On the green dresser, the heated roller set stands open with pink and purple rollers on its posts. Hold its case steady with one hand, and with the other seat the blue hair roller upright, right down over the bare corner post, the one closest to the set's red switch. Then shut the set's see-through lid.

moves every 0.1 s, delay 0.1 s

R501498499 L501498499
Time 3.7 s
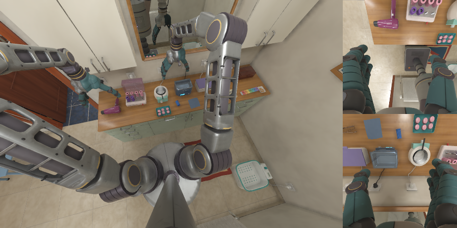C565 R509695453500600500403500476202t500381732i537616735m500616735r463616735e548561359 L369681370500600499597500523202t500620732i537383734m500383734r463383734e395532280

Ri500504499r500504499
Ri500517493r500517493
Ri500527487r500527487
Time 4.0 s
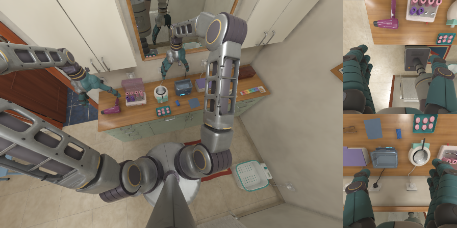C565 R509695453500600500403500476202t500381732i537617734m500616735r463617734e548561359 L369681370500600499597500523202t500620732i537383734m500383734r463383734e395532280

Ri500531483r500531483
Ri500522486r500522486
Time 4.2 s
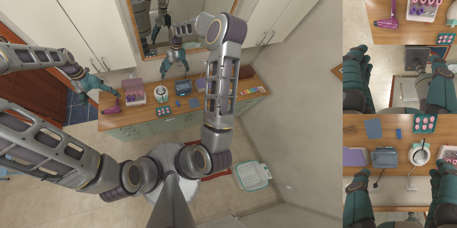C565 R509695453500600500403500476202t500381732i537633728m500616735r463633728e548561359 L369681370500600499597500523202t500620732i537383734m500383734r463383734e395532280

Ri500520485r500520485
Ri500514489r500514489
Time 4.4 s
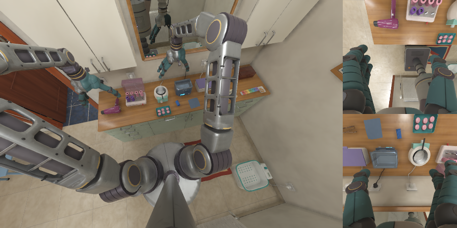C565 R509695453500600500403500476202t500381732i537651718m500616735r463651718e548561359 L369681370500600499597500523202t500620732i537383734m500383734r463383734e395532280

hold
Rt500501500 Lt500499500i500501500m500501500r500501500
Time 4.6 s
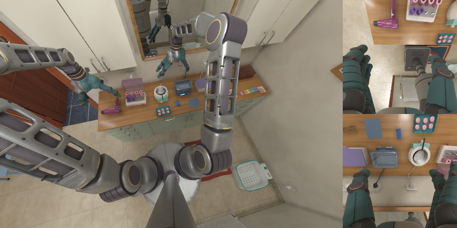C565 R509695453500600500403500476202t500380732i537662709m500616735r463662709e548561359 L369681370500600499597500523202t500620732i537383734m500383734r463383734e395532280

R502502496500505502500t500506500m500494500 L502501501502504501500t500494500i500506500m500506500r500506500
R504507491499512505500t500511500m500489500 L502506505504510502500t500488500i500512500m500512500r500512500
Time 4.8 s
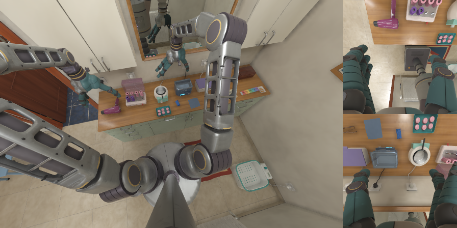C565 R509695453500600500403500476202t500381732i537663708m500616735r463663708e548561359 L369681370500600499597500523202t500619732i537383735m500383735r463383735e395532280

R506510488499516507500t500511500m500489500 L503510508506515503500t500489500i500512500m500512500r500512500
R506510487499517508500t500509499m500489499 L503510510506516504500t500491500i500511500m500511500r500511500
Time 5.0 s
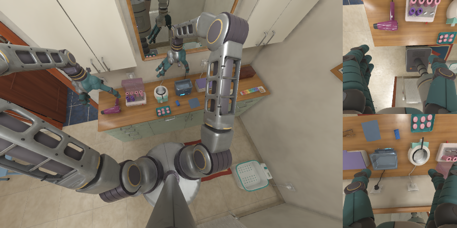C565 R509698451496600499401496488190t500389732i537663708m500607735r463663708e551560358 L369683372499600503599501513189t500610732i537393735m500393735r463393735e395533279

R505510487499517508500t500507499m500489499 L503510509506515504500t500493500i500511500m500511500r500511500
R505510487499517508500t500506500m500489500 L503509509507515504500t500494500i500511500m500511500r500511500
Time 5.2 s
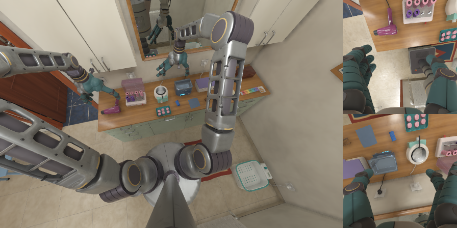C565 R510700449491600500400491498181t500393732i537663708m500602735r463663708e553559357 L369685374497600506600503504180t500606732i537398735m500398735r463398735e394533279

R505510487499517508500t500507500m500488500 L502510508507515503500t500494500i500511500m500511500r500511500
R505510487498517508500t500508500m500487500 L502510509507515503500t500493500i500511500m500511500r500511500
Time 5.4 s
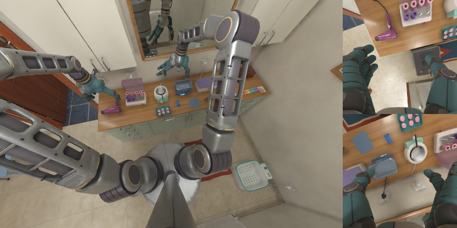C565 R511703446485599501402485514167t500398732i537663708m500593734r463663708e558557355 L370689377495599513599506490166t500602733i537407735m500407735r463407735e394533279

R505510487498517508500t500508500m500488500 L502510509507515503500t500492500i500511500m500511500r500511500
R505510487498517508500t500508500m500488500 L502510509507516503500t500491499i500511500m500511500r500511500
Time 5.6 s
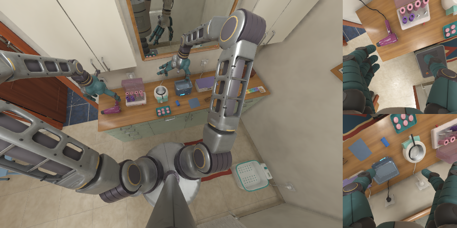C565 R511705444480598502405481524157t500402732i537663708m500587734r463663708e560557355 L370691379495599516598508481158t500599733i537412735m500412735r463412735e393533279

R505510487499516508500t500508499m500488500 L501510508506515503500t500491499i500511500m500511500r500511500
R505510487499516507500t500509499m500488500 L501510509507515503500t500490499i500512500m500512500r500512500
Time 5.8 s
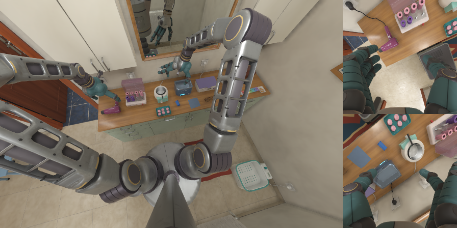C565 R512708441474596504412474540142t500407732i537663708m500578734r463663708e565556353 L370694381495597522594512467143t500592732i537421735m500421735r463421735e391535279

R505510487499517507500t500510500m500488500 L501510509507515503500t500490500i500512500m500512500r500512500
R504511486498517508500t500510500m500488500 L501510508507515503500t500489500i500511500m500511500r500511500
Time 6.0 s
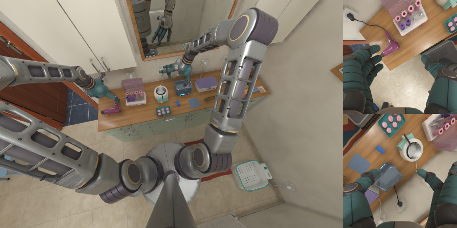C565 R512710439470595508419470551129t500413732i537663708m500570734r463663708e568555351 L370696384496596527589516457130t500587732i537428735m500428735r463428735e389536280

R504511486498516508500t500510500m500488500 L501510508507515504500t500489500i500505500m500505500r500505500
R505511486499516508500t500511500m500488500 L501511509507515503500t500489500i500504500m500504500r500504500
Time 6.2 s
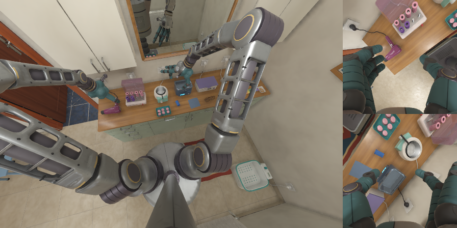C565 R513713436466593511428467561116t500418732i537663708m500563734r463663708e572555350 L370699386497595532583520448117t500581732i537435735m500435735r463435735e386537280

R505511486499517508500t500511500m500488500 L501511509506515503500t500489500i500502500m500502500r500502500
R504511486498517508500t500510500m500488500 L500510509506515503500t500490500
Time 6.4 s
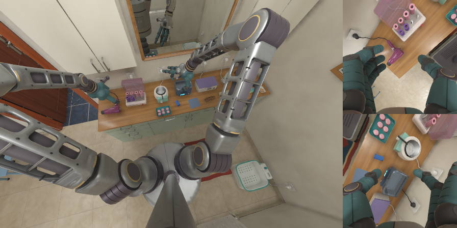C565 R513715434463592514436464568106t500423732i537663708m500557734r463663708e574555349 L371701388498593536578524442112t500576732i537436735m500436735r463436735e385539280

R504510487498516508500t500511500m500488500 L501510509507515503500t500495500i500504500m500504500r500504500
R504510487499516507500t500512500m500488500 L501511509507515503500t500499500i500501500m500501500r500501500
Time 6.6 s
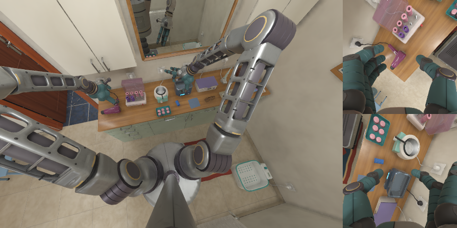C565 R514718431459589519451461578089t500431732i537663708m500548735r463663708e580556348 L371704391501591540567529432103t500568732i537437735m500437735r463437735e379543280

R504510486499517508500t500512500m500495500 L500511508507515503500t500497500i500501500m500501500r500501500
R503511486498517508500t500512500m500495500 L500511509507515503500t500498500i500499500m500499500r500499500
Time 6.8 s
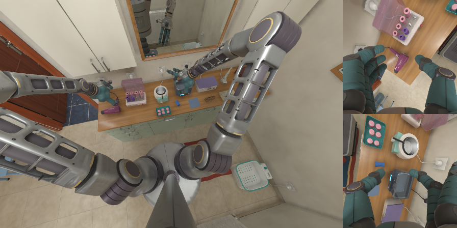C565 R515720429458588523460460582078t500436732i537663708m500542734r463663708e583556347 L371706393503590543561533428101t500568732i537439735m500439735r463439735e376545280

R504511486498517508500t500512500m500497500 L500511509506515502500t500498500
R503511486499516508500t500512500 L500511509506515502500
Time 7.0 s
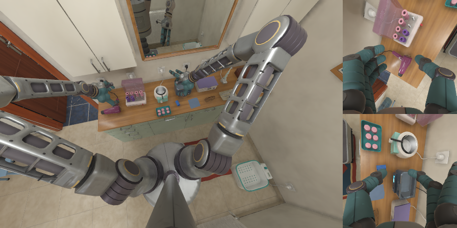C565 R515724426457585529477459588066t500444732i537663708m500539734r463663708e592560346 L372709396507588548548539422100t500566732i537438735m500438735r463438735e367552278

R503512486499516508500t500512500 L500511509507516503500i500499500m500499500r500499500
R503512486499517508500t500501500m500499500 L501511509507515503500
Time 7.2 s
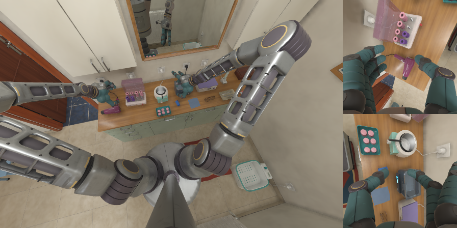C565 R516726424456583534491459591058t500451732i537663708m500537734r463663708e600565345 L372712398511586550538543418100t500566732i537438735m500438735r463438735e361558276

R503511486499517509500t500505498i500499501m500489497r500499501 L500511509507515502500
R503511486499516509500t500503500i500502498m500499500r500502498 L500512510507515502500
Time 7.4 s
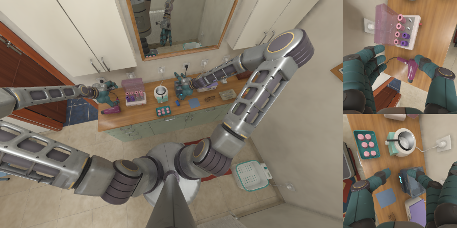C565 R517729421457582539506460591055t500454732i537663708m500537734r463663708e609572343 L372715401515584552527547416100t500566732i537438735m500438735r463438735e354566274

R502511487499516509500t500504500i500502498m500502501r500502498 L499512509507515502500
R502511487499516509500t500503501 L500511510507515502500
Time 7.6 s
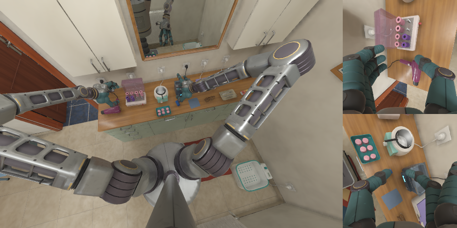C565 R518731419458580543519461590048t500457731i537662709m500533733r463662709e618580342 L372717403519582554516551416100t500566732i537438735m500438735r463438735e348575271

R502512487500517508500t500501500i500502498m500499500r500502498e540554491 L500511510507515502500
R502512487500517508500t500507498i500499501m500488496r500499501e538557490 L501512510507515503500
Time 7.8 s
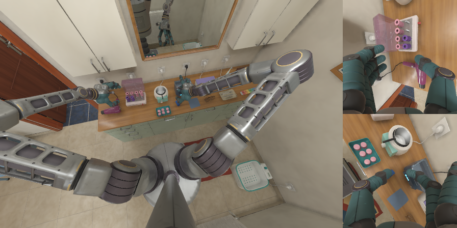C565 R518733417459578547530463588050t500458732i537662709m500536735r463662709e622584341 L372719405523581554507554416100t500566732i537438735m500438735r463438735e344580269

R501513487500517509500t500502500i500504497m500501500r500504497e531557492 L501513510508515503500
R501513489500516509500e526558492 L501513510508514502500
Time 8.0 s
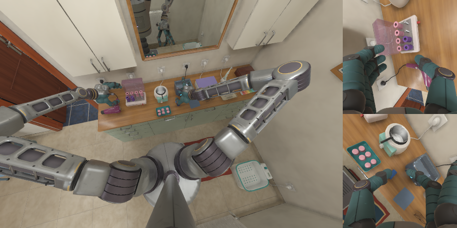C565 R519736414462576553546466582040t500461731i537661710m500529732r463661710e632600338 L372722408529578555493559419100t500566732i537438735m500438735r463438735e337596266

R500518491499516508500i500504496r500504496e522563494 L501516509507514502500e484560493
R500524494499517508500i500505496r500505496e515569496 L504520510507514503500
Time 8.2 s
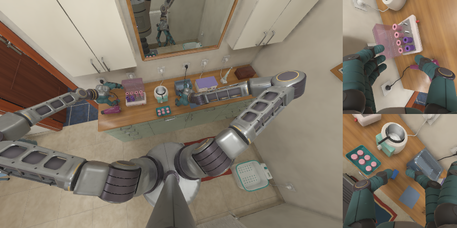C565 R519739412464574556555469577045t500461731i537661710m500534734r463661710e635607337 L373725410533577555485562423100t500566732i537438735m500438735r463438735e335602265

R498531497500517508500e510574498 L507527511507514503500
R497535501500517508500i500502498r500502498e504577498 L509531511507515503500
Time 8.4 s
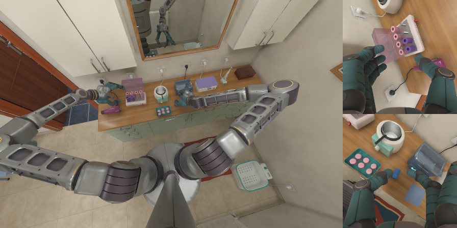C565 R520745412468573561569474567048t500460732i537663708m500536734r463663708e639627336 L374730413539575554473565429100t500566732i537438735m500438735r463438735e332620266

R498538503499517507500e499578496 L509535510507515503500
R497539503499517507500 L510536510507514503500
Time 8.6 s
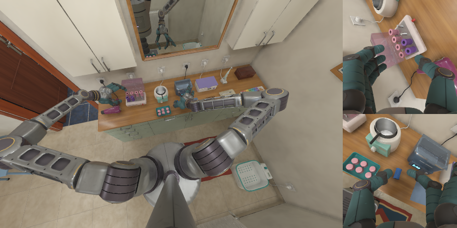C565 R519753412472572564579479558048t500460732i537665706m500536734r463664706e639643335 L376738415544573552463568436100t500566732i537438735m500438735r463438735e332633267

R497535502500515506500 L510532509506512503500
R497528501500513505500 L508525507505510503500
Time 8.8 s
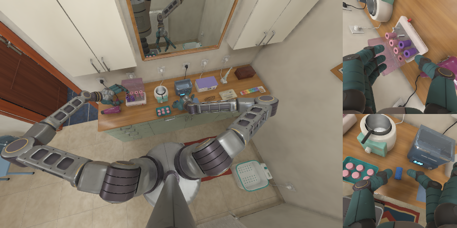C565 R519761413477571566587484547048t500460732i537664707m500536734r463664707e638657333 L378746417548571551455570444100t500566732i537438735m500438735r463438735e333644270

R498518500500508504500 L505515504503506502500
L503506501
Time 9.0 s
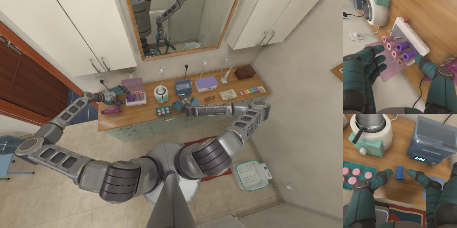C565 R519766414480571568590486541048t500460732i537664707m500536734r463664707e637662332 L379750418551571550451571449100t500566732i537438735m500438735r463438735e334647271

hold
hold
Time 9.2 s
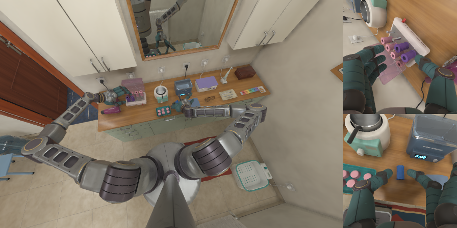C565 R519768414480570569592488538048t500460732i537664707m500536734r463664707e637666331 L380752419551570549450571451100t500566732i537438735m500438735r463438735e334650272

hold
hold
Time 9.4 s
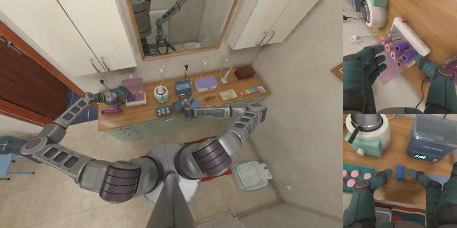C565 R519768414480570569591488539048t500460732i537664707m500536734r463664707e636666332 L380752419551570550450571451100t500566732i537438735m500438735r463438735e334649272

L501498499
R501498499 L501497498
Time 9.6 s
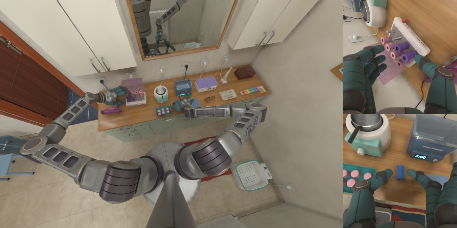C565 R519768414480570569591488539048t500460732i537664707m500536734r463664707e636665332 L380752419551570550450571451100t500566732i537438735m500438735r463438735e334649272

hold
R501498499 L500497499
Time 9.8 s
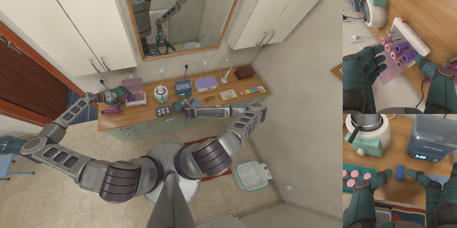C565 R519768414480570568591488539048t500460732i537664707m500536734r463664707e637665332 L380752419551571550450571451100t500566732i537438735m500438735r463438735e334649272

hold
hold
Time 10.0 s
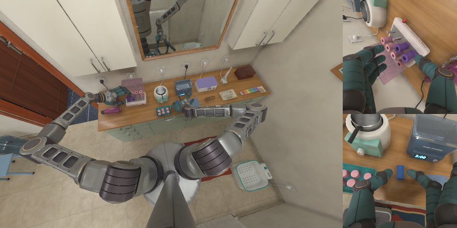C565 R519768414480570568591488539048t500460732i537664707m500536734r463664707e637665332 L380751419551571550450571451100t500566732i537438735m500438735r463438735e334649272

R505507500500501500500e500508496 L507506499
R509516500t500502500i500498502m500496499r500498502e500513493 L512513499500501500500
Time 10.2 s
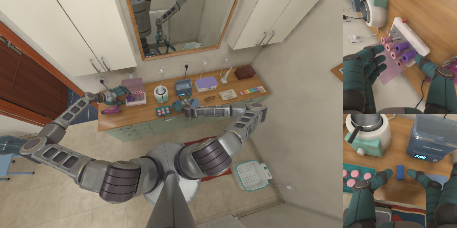C565 R519768414480570568591488539048t500460732i537664707m500536734r463664707e637666331 L380752419551571550450571451100t500566732i537438735m500438735r463438735e334649272

R508521500t500501500i500500499m500499500r500500499e499515493 L512514500
R504521500t500502499i500499501m500497499r500499501e497516495 L505509502
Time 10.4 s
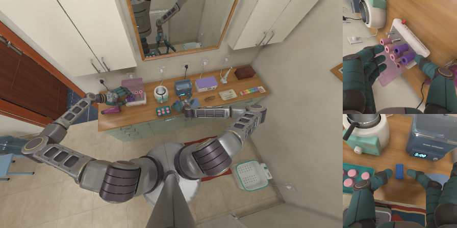C565 R521772414481570569592487538046t500461732i537663707m500535734r463663708e637669329 L383756419551571549449571451100t500566732i537438735m500438735r463438735e335652273

R501517499t500500501i500501499m500501500r500502498e496514497 L501504501
R501513499i500501499r500501499e496511498 L500503499
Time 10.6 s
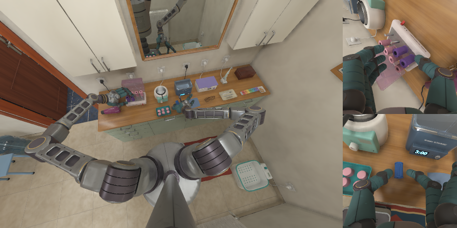C565 R521776414481570569592488538045t500461731i537663707m500534734r463663707e636671329 L383757419551570549449571451100t500566732i537438735m500438735r463438735e335652273

R500508498t500500501m500502501e497507500 L501501499
R501506498e497505501 L501502499
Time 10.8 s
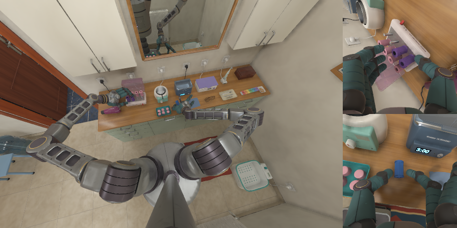C565 R521780414481570569592488538046t500461732i537663707m500535734r463664707e636674328 L383758419551571549449571451099t500565732i537438735m500438735r463438735e335653274

Re498503501
Rt500499500
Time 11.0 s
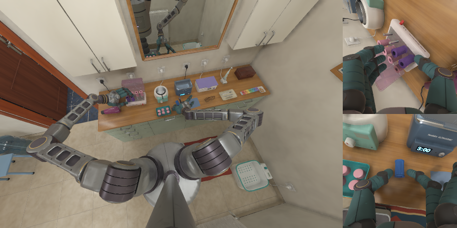C565 R521780415480570569592488538045t500462732i537664707m500536735r463664707e636675328 L383759420551571549449571451098t500564732i537438735m500438735r463438735e335653274

hold
Rt500503500m500497500 Lt500503500
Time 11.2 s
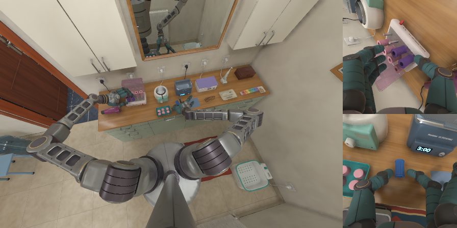C565 R521780415480570569592489538045t500463732i537664707m500536735r463664707e636675327 L383759420551571549449570451097t500564732i537438735m500438735r463438735e335653275

Rt500505500m500491500
Rm500495500
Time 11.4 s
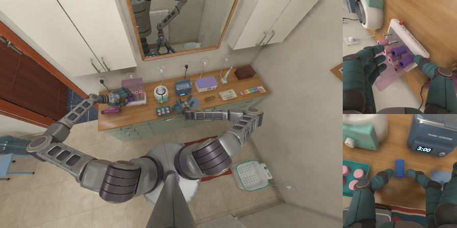C565 R521780415480570569592489538043t500463732i537664707m500535735r463664707e636675327 L383759420551571549449570451097t500564732i537438735m500438735r463438735e335653275

Rt500505500m500495500 Lt500504501
Rt500505500m500495500
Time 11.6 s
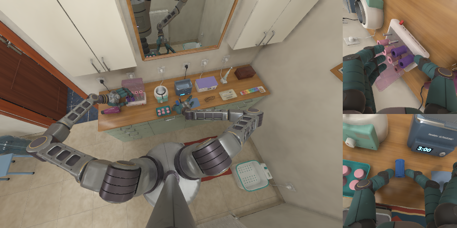C565 R521781414480570569592489538036t500466732i537664707m500530735r463664707e636675327 L383759420551571549449570451097t500564732i537438735m500438735r463438735e336653275

Rt500505500 Lt500505501
Rt500501500m500499500
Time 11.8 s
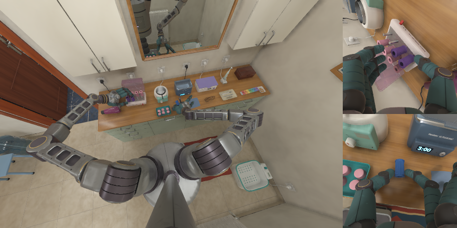C565 R521781414480570569592489538032t500467732i537664707m500528735r463664707e636675327 L383758420551571549449570451098t500564732i537438735m500438735r463438735e335653275

Rt500508497i500496504m500488495r500496504 Lt500505500
Rt500515495i500491508m500477491r500491508
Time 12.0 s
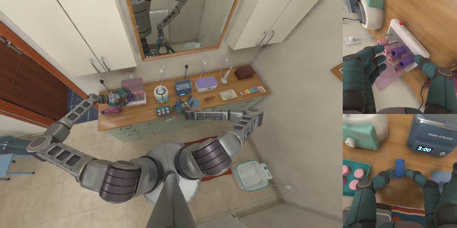C565 R521781414480570569592489538031t500468732i537663707m500527735r463663707e636675327 L383758420551571549449570451098t500564732i537438735m500438735r463438735e335653275

Rt500517494i500490508m500474490r500490508 Lt500506500
Ri500490508m500476490r500490508
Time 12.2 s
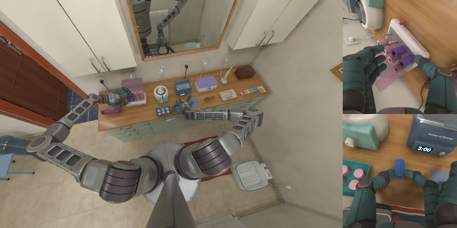C565 R521781414480570569592489538029t500469732i537656713m500525734r463656713e636675327 L383758420551571549449570451098t500564732i537438735m500438735r463438735e335653275

Ri500490508m500476491r500490508
Ri500489507m500477491r500489507
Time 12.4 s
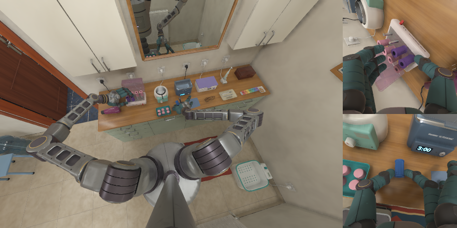C565 R521781414480570569592489538028t500469731i537651718m500525734r463651718e636675328 L383758420551571549449570451099t500565732i537438735m500438735r463438735e335653275

R502497499i500489507r500489507
R503479494i500489507r500490506 Lt500506501
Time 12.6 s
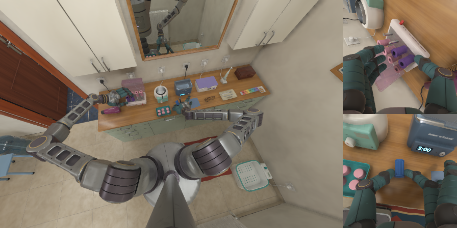C565 R521781414480570569592489538028t500469731i537644722m500525734r463644722e636675328 L383758420551571549449570451099t500565732i537438735m500438735r463438735e335653275

R502459489499501500500i500489506r500489506e508474504
R496453488497505503500i500490505r500489506e505479505 L501500498501500500500
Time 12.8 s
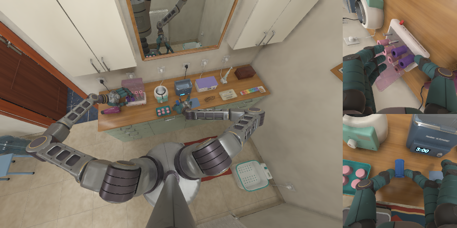C565 R522773412480570568592489538028t500469731i537636727m500525734r463637726e638669327 L383758420551571549449570450099t500565732i537438735m500438735r463438735e335653274

R487460492495509507500 L501501498
R481472497493512510500i500493503r500493503 Lt500506500
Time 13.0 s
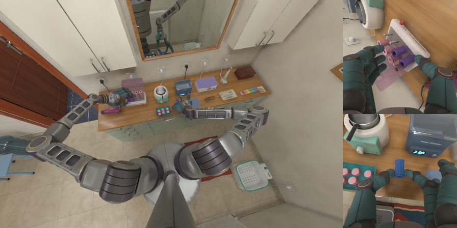C565 R520766410481571567594493534028t500469731i537631729m500525734r463632729e639667328 L383758420550571549449570451099t500565732i537438735m500438735r463438735e335653275

R479480500493513510500i500493503
R478484500493514511500r500495502e484520510
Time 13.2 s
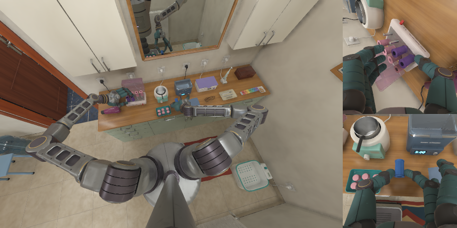C565 R515760410482574564597504523028t500469731i537627731m500525734r463627731e636668331 L383758420550571549449570451099t500565732i537438735m500438735r463438735e335652274

R477485499493513511500e484522508
R479485499493513511500e484520508
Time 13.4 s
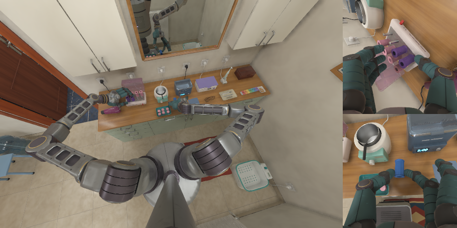C565 R512758410482576562598511514028t500469731i537625732m500525734r463625732e634670332 L383758420550571549449570451099t500565732i537438735m500438735r463438735e335652274

R479485500493513511500e484520508
R479485500493513511500e483521507
